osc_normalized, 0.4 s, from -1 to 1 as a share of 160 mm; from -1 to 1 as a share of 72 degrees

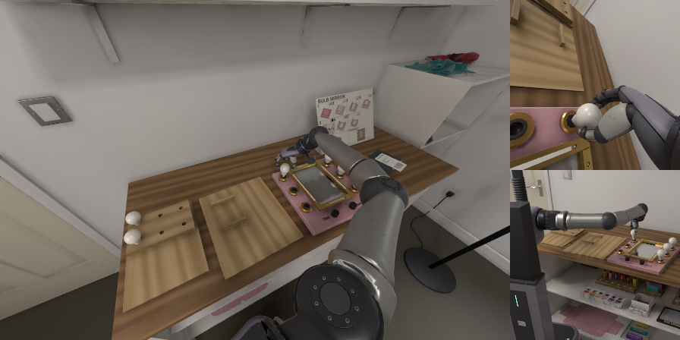R 454 -517 96, 1 0 -100, 89 46 1, 39, tips 12 14 104, 20 66 105, 5 66 105, -8 36 46. Base. Head -40 43. Camera 114 -56 600, 56 -47 -68, -64 -76 0

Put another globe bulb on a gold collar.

[0.000, 0.004, -0.009, -0.001, 0.006, -0.511, 0.40, 0.000, 0.000, 0.000, 0.000, 0.000, 0.000, 0.000, 0.000, 0.000, 0.000, 0.000, 0.000, 0.000, 0.000, 0.000, 0.000, 0.000]
